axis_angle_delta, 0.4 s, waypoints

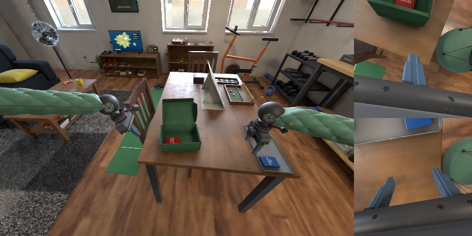R 556 -377 111, 1 0 -100, -100 2 -1, 74. L 609 205 136, 2 -43 -90, -100 -6 0, 0. Base. Head 0 40. Camera 145 -1 642, 76 0 -65, 0 -100 0

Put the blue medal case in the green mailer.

right position: -2.6 -9.6 -0.7; rotation: -0.21 0.02 -0.98 1.3
left position: 0.0 0.0 0.0; rotation: 0.98 0.20 -0.08 0.1; gripper: 0.0
base: 0.0 0.0 0.0
